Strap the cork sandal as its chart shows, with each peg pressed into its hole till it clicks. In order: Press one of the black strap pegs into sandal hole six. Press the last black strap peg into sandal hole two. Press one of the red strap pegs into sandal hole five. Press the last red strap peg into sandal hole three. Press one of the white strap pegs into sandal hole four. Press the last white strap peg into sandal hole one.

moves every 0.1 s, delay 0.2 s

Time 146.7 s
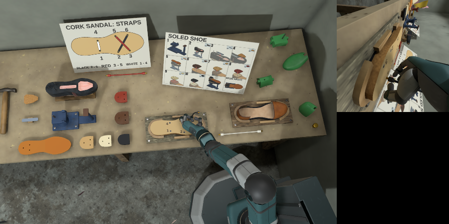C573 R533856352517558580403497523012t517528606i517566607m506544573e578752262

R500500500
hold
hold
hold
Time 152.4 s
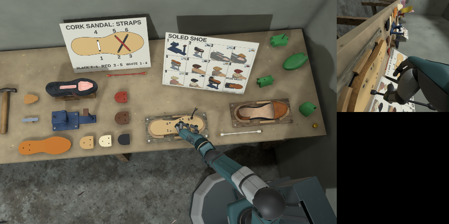C573 R525844339504558582404480519015t517526607i517568608m506543574e584747249

R489485491503497505500
hold
R498499499
hold
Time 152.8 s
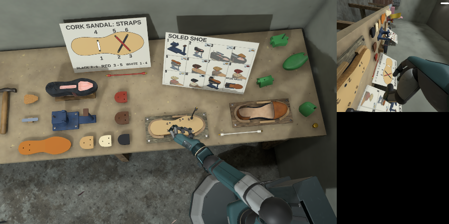C573 R518833333493551586406469511014t517526607i517568608m506544574e586745243

hold
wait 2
Rt501497505i499504507
Rt501487514i498517516
Rt502475517i498530516
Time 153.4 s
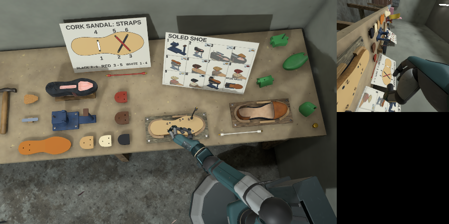C573 R517833333492550586406468510015t517526607i517568608m506544574e586745243

Rt499470511i500528508
Rt499475502
Rt497486499i501508498
hold
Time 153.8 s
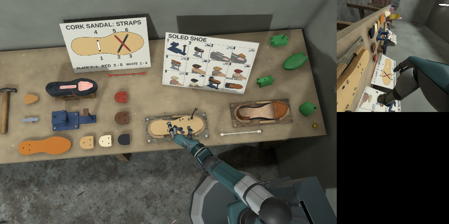C573 R517833333492550586406468510059t518498625i515600625m506544574e586745243

hold
Rt499499500
R500498500499500501500t499511501i499494501
R502489501497502506500t500516501i500489501
R503478502495504511500t500513501i500486501
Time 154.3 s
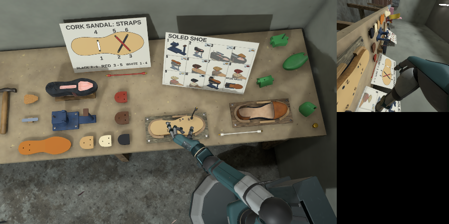C573 R517833333492550586406468510071t515488623i516606624m506544574e586745243

R504472502493505514500t500508500i500487500
R504470502492505515500i500487500
R504470502493505516500t500502498i500487500
R505471503493505516500t500509499i500487500
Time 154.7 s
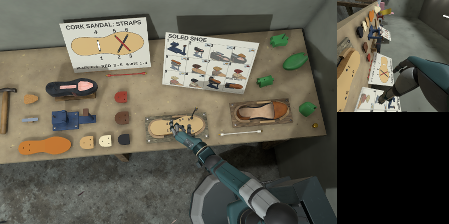C573 R518825333489555583412455518048t515504626i515590625m506544574e591744238

R505474503493504516500t500512500i500488500
R505477503493504517500t500512500i500495500
R505481503493504517500t500510500i500496500
R506485504494504516500t500509500i500496500
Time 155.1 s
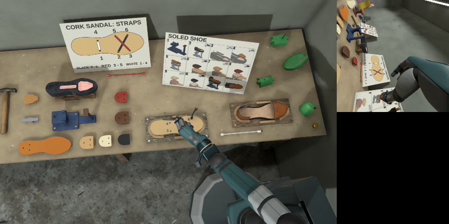C573 R520812334480560577427438529032t515512624i515574625m506544574e596743231

R507489504494504516500t500501500i500495500
R506492503493503517500t501513497i502483496m500500498
R507495503494503517500t500504499i500495499m500500501
R507497504494503517500t501516496i501487496m500500498
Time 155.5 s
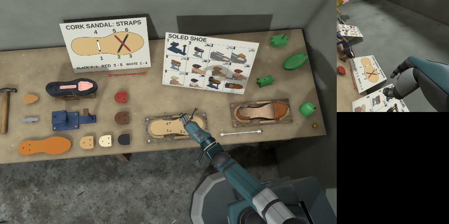C573 R522805335468562572447426540019t515522624i516569625m506544574e598743228

R507499504494502517500t499497501i498509502m500500501
R507500503494502517500i499509502m500500501
R508501503494502517500
R507501504495502517500t500497501
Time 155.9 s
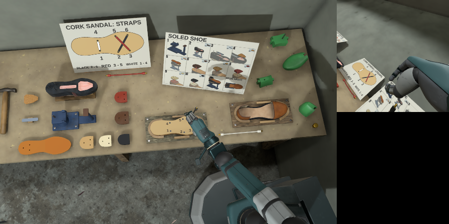C573 R524804336455558568469419550003t516533622i516558623m506544573e598743229

R507501504495501518500
R507502504495501518500
R508502504495501517500
R507502504495500517500
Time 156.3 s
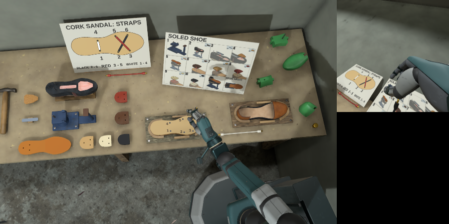C573 R526804337442550564493418557015t515525624i515568625m506544574e596743232

R507502503495500518500
R507501504495499518500
R507502504496499517500
R507502504496499517500
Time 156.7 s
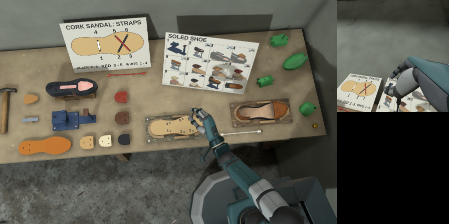C573 R529804339430538561514424564015t515525624i515568625m506544574e594744237

R507502504496498518500
R507502503496498518500
R507502504496497518500
R506502504496497518500
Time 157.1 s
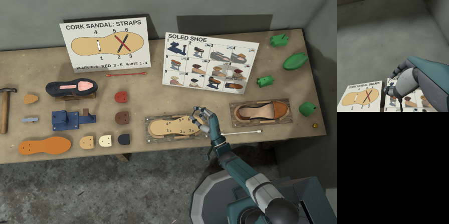C573 R532804340421521557532435569015t515525624i515568625m506544574e591745243

R506503504496497517500
R506505504497496517500
R506507503497496518500
R506510503497495518500
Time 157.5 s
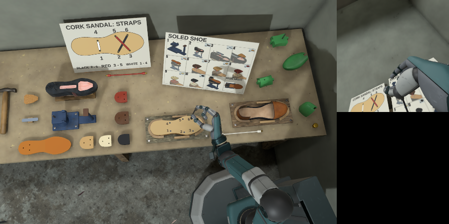C573 R534804341415502552544450574015t515525624i515568625m506544574e588746250

R505512503497495517500
R504514504497495517500
R504516504497494517500
R504519503497494517500
